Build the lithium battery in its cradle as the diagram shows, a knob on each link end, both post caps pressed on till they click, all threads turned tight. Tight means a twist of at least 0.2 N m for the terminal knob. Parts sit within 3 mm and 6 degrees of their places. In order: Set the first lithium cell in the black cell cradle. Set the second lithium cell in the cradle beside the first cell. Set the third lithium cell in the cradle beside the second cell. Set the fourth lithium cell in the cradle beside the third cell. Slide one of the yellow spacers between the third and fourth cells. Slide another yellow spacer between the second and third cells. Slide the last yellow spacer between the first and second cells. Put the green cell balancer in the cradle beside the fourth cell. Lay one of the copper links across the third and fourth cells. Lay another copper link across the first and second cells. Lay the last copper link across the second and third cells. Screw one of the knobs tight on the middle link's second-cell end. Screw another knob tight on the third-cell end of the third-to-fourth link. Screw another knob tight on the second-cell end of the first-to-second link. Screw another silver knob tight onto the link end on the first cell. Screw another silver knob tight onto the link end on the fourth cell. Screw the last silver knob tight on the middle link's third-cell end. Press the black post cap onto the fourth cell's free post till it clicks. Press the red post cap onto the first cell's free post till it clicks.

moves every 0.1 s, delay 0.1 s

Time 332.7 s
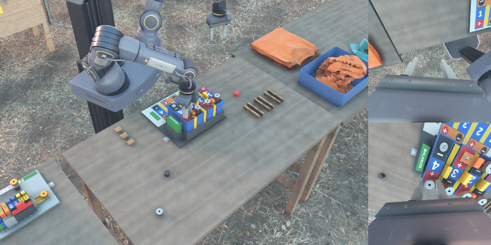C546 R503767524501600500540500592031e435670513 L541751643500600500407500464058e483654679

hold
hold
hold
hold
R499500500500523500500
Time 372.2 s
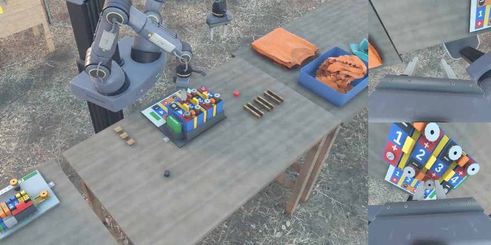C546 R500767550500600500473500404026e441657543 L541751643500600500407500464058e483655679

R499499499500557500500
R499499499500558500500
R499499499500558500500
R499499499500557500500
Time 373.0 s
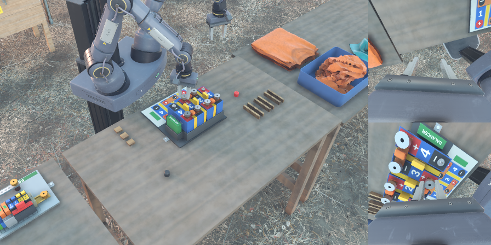C546 R500767550500600500407500537026e443655559 L541751643500600500407500464058e483655679

R499499499500519500506
hold
hold
hold
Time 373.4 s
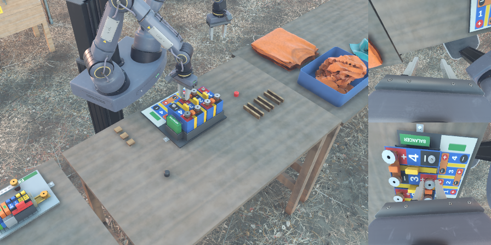C546 R500767550500600500424500564026e444655562 L541751643500600500407500464058e483655679

hold
hold
hold
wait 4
R498500500500477500500
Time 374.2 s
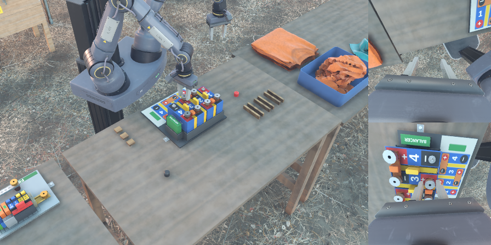C546 R500767550500600500423500564032e444655562 L541751643500600500407500464058e483655679

R498500500500454500500
R499499500500442500500
R499499500499443500500
R499499500499443499500
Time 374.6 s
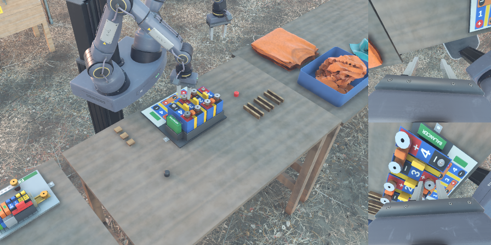C546 R500767550500600500401500516032e443655556 L541751643500600500407500464058e483655679

R498500500500442500500
R499499500500442500500
R499499500500442500500
R499499500500441500500
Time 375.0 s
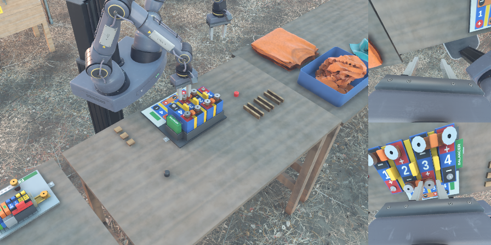C546 R500767550500600500421500438032e442655548 L541751643500600500407500464058e483655679

R499500500500441500500
R499500500500443500500
R498500500500442500500
R499499500500442500500
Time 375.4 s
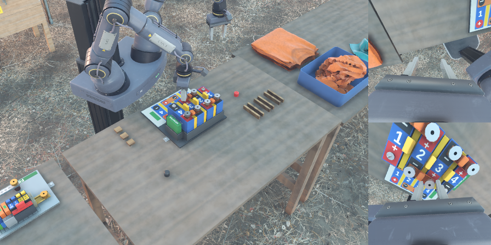C546 R500767550500600500505500400032e441658539 L541751643500600500407500464058e483655679

R499499500500443499500
R499500500500442499500
R498500500499443500500
R499499500499442500500
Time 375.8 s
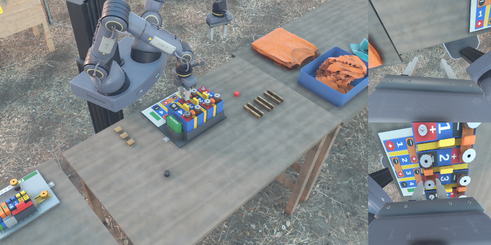C546 R500767550500600500570500428032e440659534 L541751643500600500407500464058e483655679

R499499500500443500500
R499500500500442500500
R499500500500442500500
R499500500500442500500
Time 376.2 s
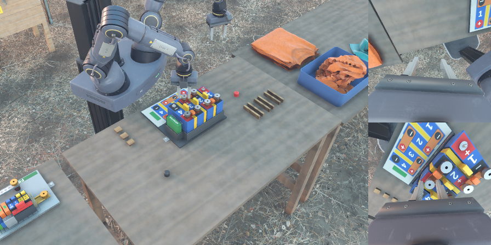C546 R500767550500600500600500504032e440662528 L541751643500600500407500464058e483655679

R499499500500443499500
R498499500500442499500
R498500500500444500500
R499500500500454500500
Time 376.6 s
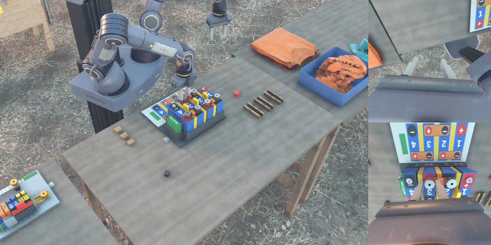C546 R500767550500600500563500578032e440666522 L541751643500600500407500464058e483655679

R499499500500467500500
R499499501500481500500
hold
hold
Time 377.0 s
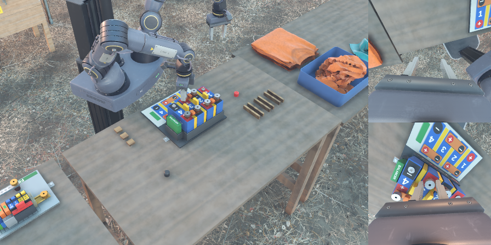C546 R500767550500600500517500598032e440668519 L541751643500600500407500464058e483655679

R499500500500501499468
hold
R499499500500500500500
R499499500
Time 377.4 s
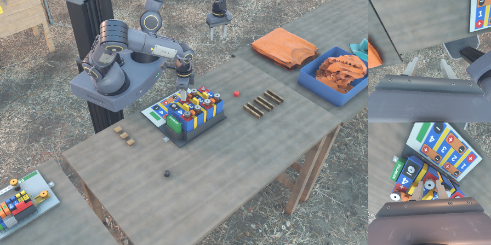C546 R500767550500600500517500599032e440668519 L541751643500600500407500464058e483655679

hold
hold
hold
hold
R499500500500523500500
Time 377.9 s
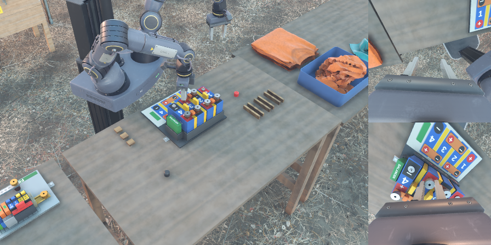C546 R500767550500600500517500599024e440668519 L541751643500600500407500464058e483655679

R499500500500547500500
R499500500500557500500
R499500500500558500500
R499500500500557500500
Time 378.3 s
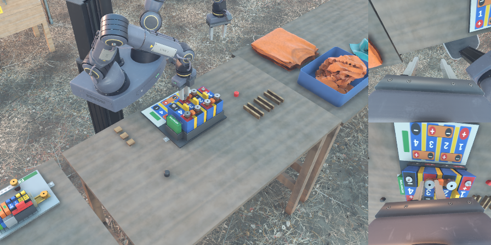C546 R500767550500600500572500569024e440666523 L541751643500600500407500464058e483655679

R499500500501558500500
R499500500501558500500
R499499500500559500500
R499499500500557500500
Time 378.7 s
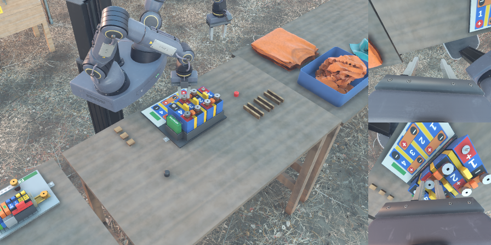C546 R500767550500600500600500493024e440662529 L541751643500600500407500464058e483655679

R499499500500557500500
R499499500500557500500
R499499500500557500500
R499499500501557500500
